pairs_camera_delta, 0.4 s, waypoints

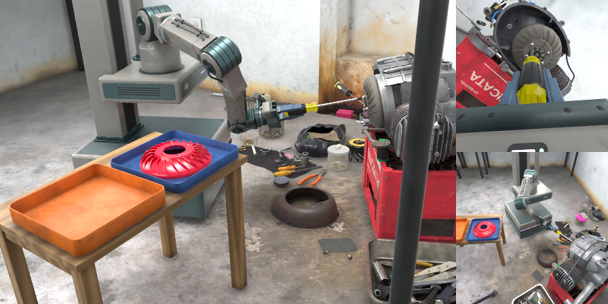R 248 -146 1678, 96 -16 -21, -26 -48 -84, 31. Base. Camera 952, -6 -91 -42

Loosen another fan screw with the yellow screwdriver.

position x=-2 y=-1 z=+1 rotation rx=+47.6 ry=-7.7 rz=-11.0 grip=-10 | base forward=+0 left=+0 turn_left=+0.0
